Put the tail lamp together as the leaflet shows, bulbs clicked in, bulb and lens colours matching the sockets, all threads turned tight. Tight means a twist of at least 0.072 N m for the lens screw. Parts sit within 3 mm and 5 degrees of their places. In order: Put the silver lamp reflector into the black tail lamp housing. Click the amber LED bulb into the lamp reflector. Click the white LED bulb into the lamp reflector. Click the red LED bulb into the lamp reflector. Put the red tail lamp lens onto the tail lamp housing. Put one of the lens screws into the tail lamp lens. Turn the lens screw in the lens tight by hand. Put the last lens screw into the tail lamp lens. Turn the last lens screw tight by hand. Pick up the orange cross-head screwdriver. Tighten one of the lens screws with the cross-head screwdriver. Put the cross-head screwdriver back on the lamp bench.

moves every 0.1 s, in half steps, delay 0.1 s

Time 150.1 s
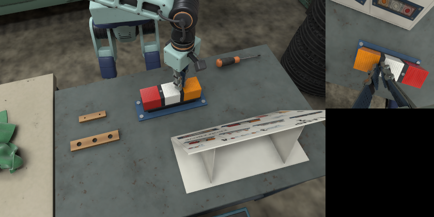C559 R514651359501600500427500432007e430563381

R500500500499606501500e514470512
R500500500499606501500
R500500500500608500500
R500500500500606500500e517468514
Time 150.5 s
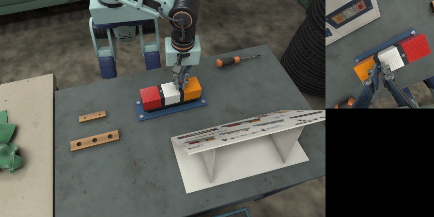C559 R514651359501600500400501506007e433556384

R500500500500606500500
R500500500500608500500
R500500500500608500500e522470517
R500500500500606500500
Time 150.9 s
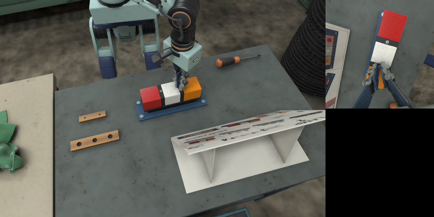C559 R514651359501600500437501578007e437548388

R500500500500606500500
R500500500500608500500e526470519
R500500500501608501500
R500500500501606501500
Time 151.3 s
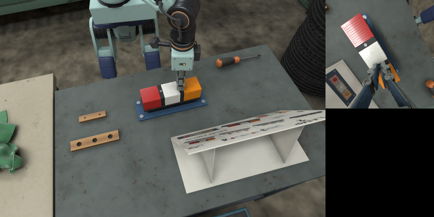C559 R514651359501600500513500599007e442542392

R500500500499608501500e528474520
R500500500499606501500
R500500500500606500500
R500500500500606500500
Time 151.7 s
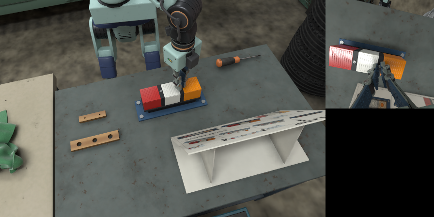C559 R514651359501600500582499558007e449536397

R500500500499606501500e529482522
R500500500499608501500
R500500500500608500500
R500500500500608500500
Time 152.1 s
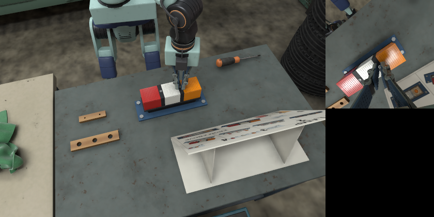C559 R514651359501600500598499479007e455532402

R500500500500608500500e526486519
R500500500499606501500
R500500500499606501500
R500500500500608500500
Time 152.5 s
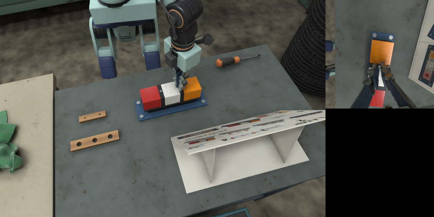C559 R514651359501600500551500414007e462529406

R500500500500606500500e524494516
R500500500500606500500
R500500500500596500500
R500500500499580501500
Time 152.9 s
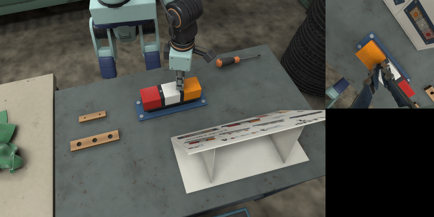C559 R514651359501600500474500403008e468527410

R500500500499550501500
hold
hold
hold
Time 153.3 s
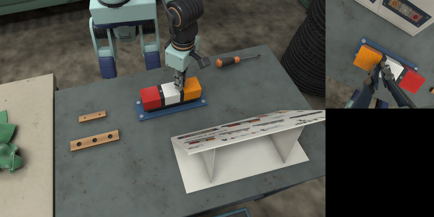C559 R514651359500600499446500416008e471526412

R499500499500500500512
hold
hold
hold
R501502501
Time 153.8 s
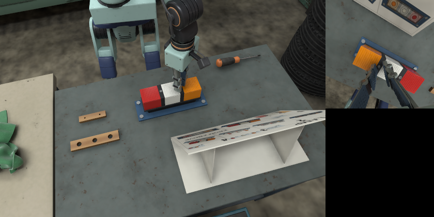C559 R514651359500600499446500416020e471526412

hold
hold
R503482503
R506462506501498499503
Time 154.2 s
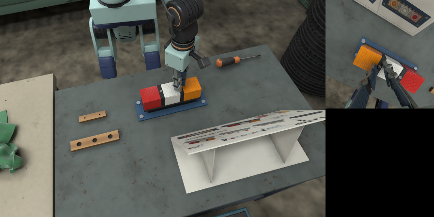C559 R514651359500600499446500416020e471526412

R517458514497492494500
R528468523496488490504
R542484535495482483500e478480524
R550498543493476479504e478484518
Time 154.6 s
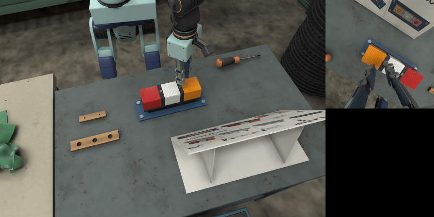C559 R518643362505600498451501413026e469522418

R553508546492474477500e484488515
R557510548492474477505e486492511
R556512549492476477500e486496503
R556514549492474477504
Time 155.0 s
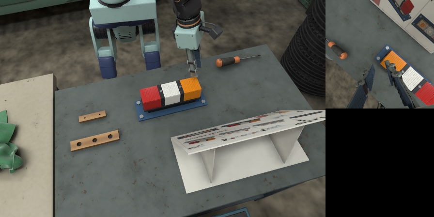C559 R529644373521598495468502405035e465519421

R556514549495474477500
R557518551498476477504
R556520549499476476500
R557520551501474475504
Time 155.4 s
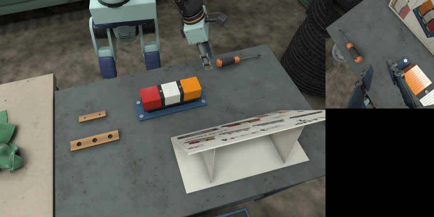C559 R542648384538592496487501401043e462520418

R557520551503474475500
R557522551503474475505
R556522549501474475500
R554522548501474475500
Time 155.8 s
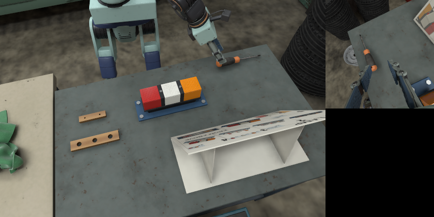C559 R554652395554584505507502400052e458529404

R543528539503480480500
R529532525503486486500
R515534513
R506532506500498497500
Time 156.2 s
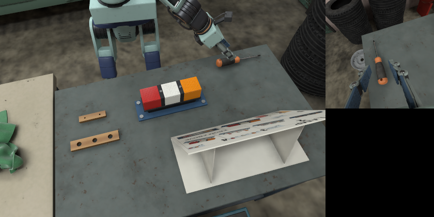C559 R564658403564575515523500403052e456544390

R501518501
hold
hold
hold
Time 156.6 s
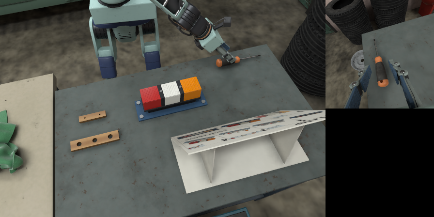C559 R564662404565574516523500403052e457548387

R499518504
R500536508500498500497
R500538506
R499534501500500500493
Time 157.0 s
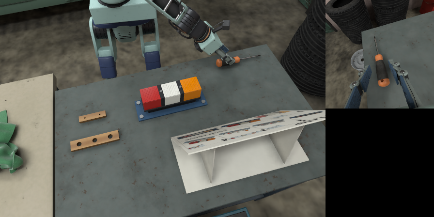C559 R564667405565574516524500403049e458551386

R500530500
R500528500
R500516500
hold
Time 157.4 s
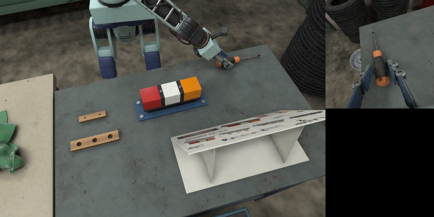C559 R564673405565574516524500403045e460556383

hold
R500498500500500500460
R500500500500500500460
R500500500500500500460
hold
R500500500500500500460
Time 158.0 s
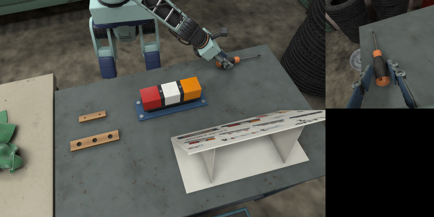C559 R564673405565574516524500403043e460557382

R499500499500500500465
hold
R500500500
hold
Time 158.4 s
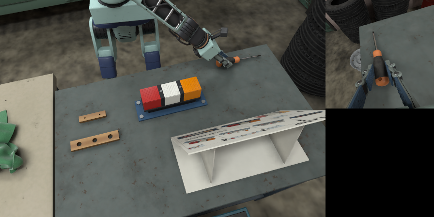C559 R564673405565574516524500403032e460557382

hold
R499478499
R494454497499500501500
R479432487494492511500
R464424477488482522500e499398574
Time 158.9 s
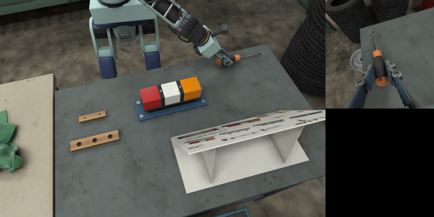C559 R564668404565574516524500403032e459552385

R450426465484476532500e504402585
R436428456479472536500e511412589
R432430455479470539500e514428584
R432430452478470541500e516446571
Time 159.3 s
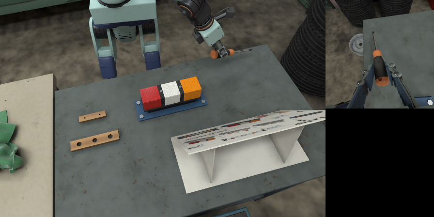C559 R553652398544588515541495409032e459531403

R432432452478470541500e516460560
R429434449477470542500e514470553
R429434449475470541500e512476547
R428434448472470538500
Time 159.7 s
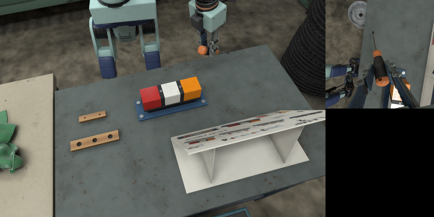C559 R538637387513599506562496421032e462521416

R426436446465468533500
R425438448458468529500
R426438449457468527500
R426438446457466527500
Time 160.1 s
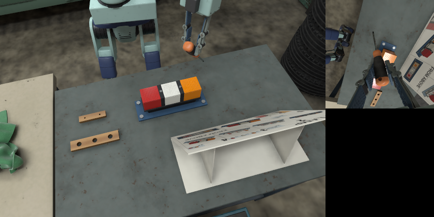C559 R522624376491598480579495439032e462515430

R426440443457466527500
R426440446456468526500
R436450453461472523500
R447464462467476521500
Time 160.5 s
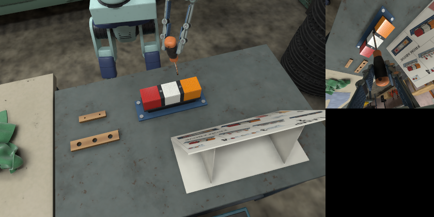C559 R506611364483583446593495462032e458510448

R469494477481486512500
R486516491493494504500
R496518496
hold
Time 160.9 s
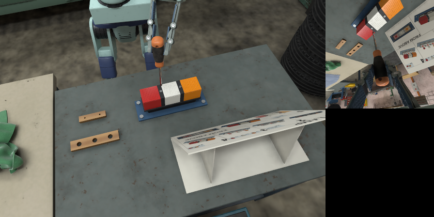C559 R498608359482571432597499474032e457509455

hold
hold
R500508500
R500516500
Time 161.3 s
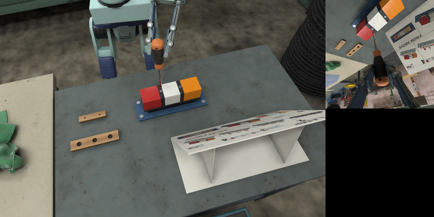C559 R498609358483571432597499474032e457509454

R500520500
R501518501
R501514501
R500512500
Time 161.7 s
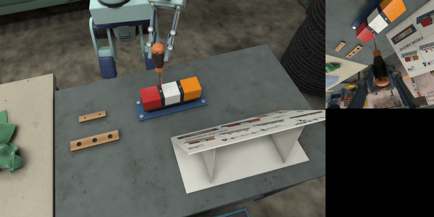C559 R498613358483571432597499474032e457509451

R500508500
R499508499501500501500
hold
hold
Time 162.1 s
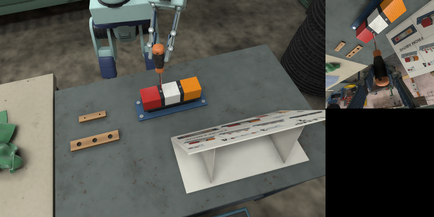C559 R498614359482571432597500475032e458509450

R497502500
R494494500
hold
hold
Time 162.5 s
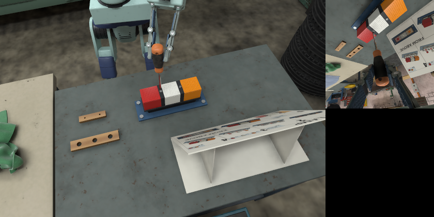C559 R498613358482571432597500474032e457509450

hold
R501502499
R501506499
R501508499
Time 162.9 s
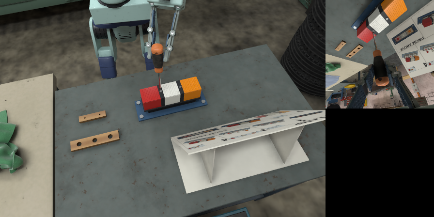C559 R498613358482571432597500474032e457509450

R500508500
R499506501
hold
hold
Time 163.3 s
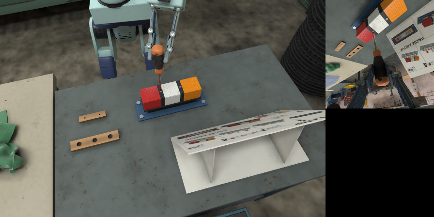C559 R498614358482571431597500474032e458509449

R501504499501512501500
R501504499500526500500
R503504497501534499500
R503504497501536499500e518518432
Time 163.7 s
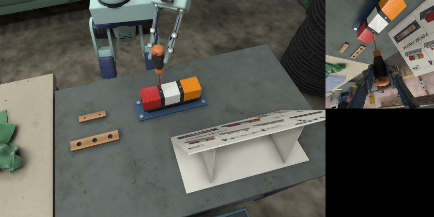C559 R498614358473571435593500462032e459510444

R503504497500536500500
R503502497500536500500
R501504499500536500500
R501504499500536500500
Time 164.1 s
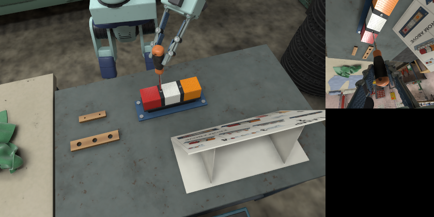C559 R499614357456571445578500438032e464515431

R501504499500534500500
R501504499500536500500
R501504499500536500500
R500504497500536500500
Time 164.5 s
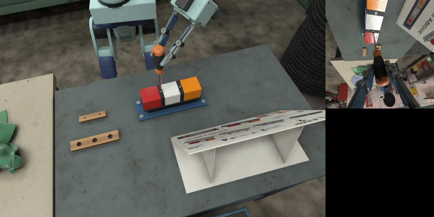C559 R500614357443571458559500419032e470521421

R500504497499532499500
R500504497500526500500
R500504500500516500500
hold
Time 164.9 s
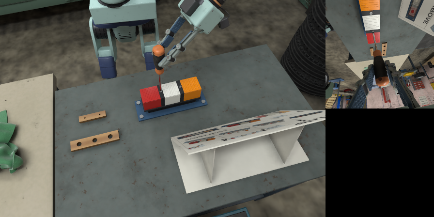C559 R500614356436571472541500409032e475526414

hold
R499504499
hold
R499500499
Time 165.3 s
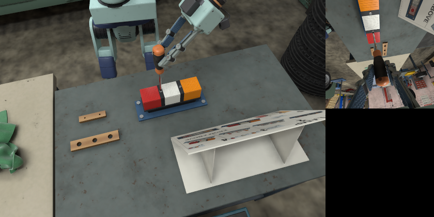C559 R500614356435571472540500408032e476527413

R500486500
R504472501501498499500
R511468506500486500500
R520482512499472499500e484480524
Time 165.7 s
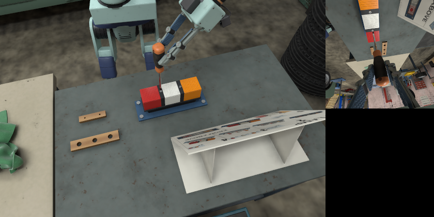C559 R501611356436572471542500409032e475526415

R522498509499464501500
R522502509500464500500
R524502510501464499500
R524500510501462499500
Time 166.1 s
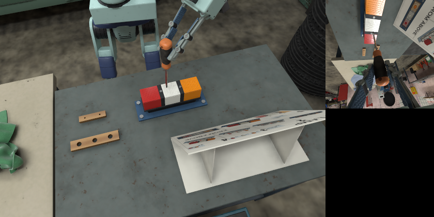C559 R506610359446571454564499423032e472521421

R525500509500462500500
R524500510500464500500
R522502509501464501500
R522502509501464499500
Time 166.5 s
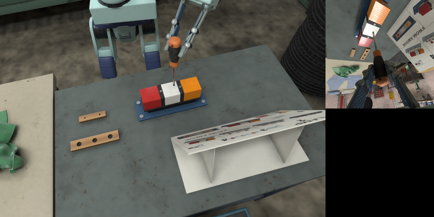C559 R511610361461571441583500445032e468517429

R521500507501468499500
R514498506500476500500
R510500502500486500500
R504500501
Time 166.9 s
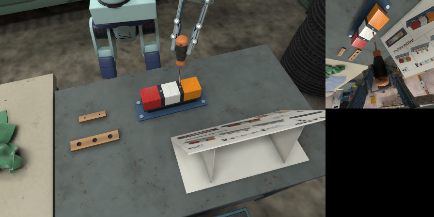C559 R515610362475571434593500464032e465513436

hold
hold
R500506500
R500512500
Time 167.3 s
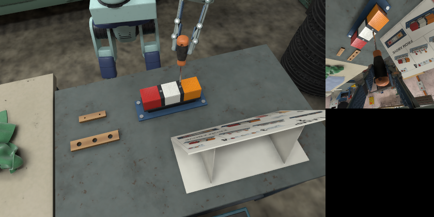C559 R515610362475571434594500465032e464513436

R500514500
R500512500
R500512500
R500510500
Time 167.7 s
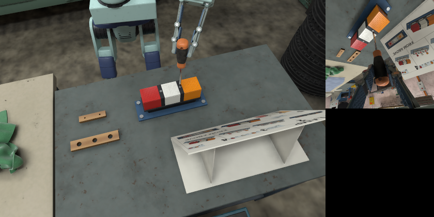C559 R515613362475571434594500465032e465514435

hold
R500504500501500499500
hold
hold
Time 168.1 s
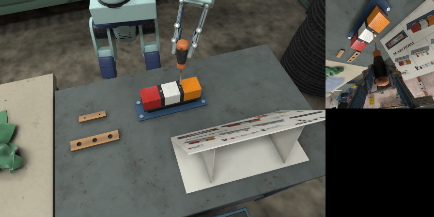C559 R515614362476571434594500465032e465514434

R501504501500512500500
R503504500500526500500
R503504497503534500500
R501504496501536499500
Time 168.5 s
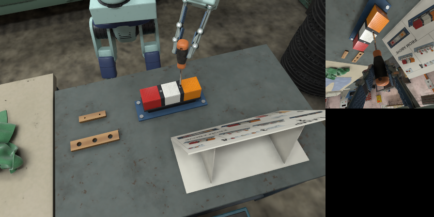C559 R516614362467571438588500453032e468516430

R501504499501536499500e531530454
R501504499500536500500
R503504497500536500500
R501504499500536500500
